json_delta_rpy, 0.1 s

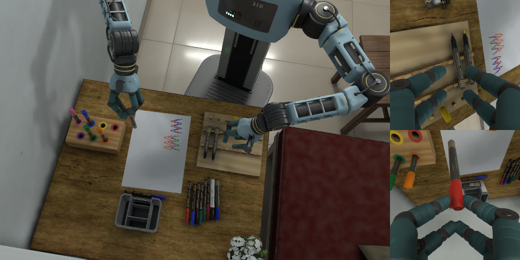R 618 -181 240, 55 21 -81, -23 97 9, 10, tips 19 -11 129, 19 15 131, -19 5 127, -19 -4 127. L 495 141 108, 19 -43 -88, 6 -89 44, 23, tips 18 20 131, 19 -19 130, -19 -19 131, -19 19 131. Base. Camera 957 171 1235, -36 -13 -93, -44 90 4

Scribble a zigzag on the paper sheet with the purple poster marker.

{"right": {"position": {"x": 4.1, "y": -18.4, "z": -5.1}, "grip": 0.00}, "left": {"position": {"x": 2.8, "y": -5.8, "z": -5.3}, "rotation": {"roll": 0.3, "pitch": 1.8, "yaw": 2.0}}}
